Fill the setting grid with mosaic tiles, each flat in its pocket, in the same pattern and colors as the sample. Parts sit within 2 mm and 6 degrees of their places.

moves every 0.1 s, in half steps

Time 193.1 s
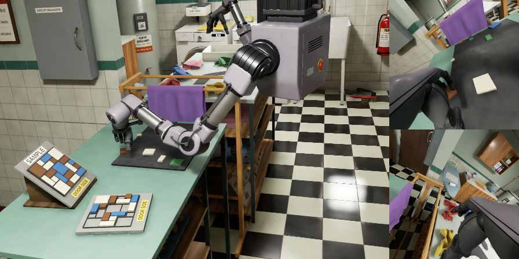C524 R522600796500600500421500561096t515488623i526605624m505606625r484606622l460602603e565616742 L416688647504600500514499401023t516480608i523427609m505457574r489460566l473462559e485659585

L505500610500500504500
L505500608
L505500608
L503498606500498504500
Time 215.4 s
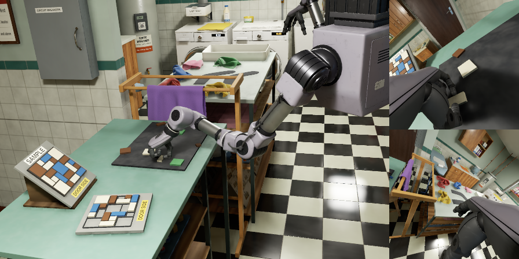C524 R613600758500600500439500579096t515488623i526605624m505606625r484606622l460602603e642616695 L449698632500600500599500488008t515472608i522441609m505456572r489460564l473462558e535661577

Lm500500497r500500497
Lt501494499i500506498m500500497r500500497l500500498
L502500500t501493498i500507497m500500497l500500498
L502492500t501492498m500500497r500500497l500500498
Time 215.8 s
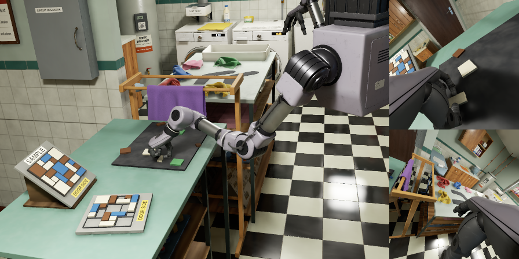C524 R613600758500600500439500579096t515488623i526605624m505606625r484606622l460602603e642616695 L449698632500600500599500488008t515471609i522441610m505456569r489460561l473462555e535661577

L500482496t501492497i500508496m500500497r500499497l500500498
L487468477500498500500
L476462451498496500500m500500497r500499498l500499498
L465462423498494500500
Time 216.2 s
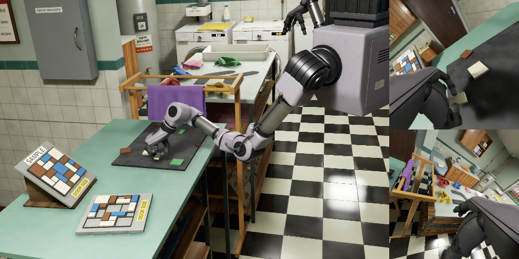C524 R613600758500600500439500579096t515488623i526605624m505606625r484606622l460602603e642616695 L445691625500600500600500490008t515471609i522441610m505456565r488459558l473462553e532661573

L460470410498494500500m500500497r500499498l500499498
L456482404496494500500
L454494404496494500500
L454500404498492500500m500499499r500499499l500499499
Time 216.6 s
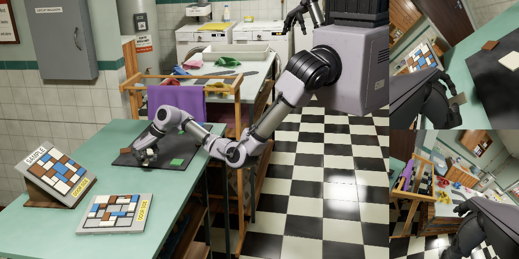C524 R613600758500600500439500579096t515488623i526605624m505606625r484606622l460602603e642616695 L436688605500600498600500495008t515471609i522441610m505456563r488458556l473461552e524660558

L454500400498492500500
L456498404498492500500
L456498406496494500500
L456500402496494500500
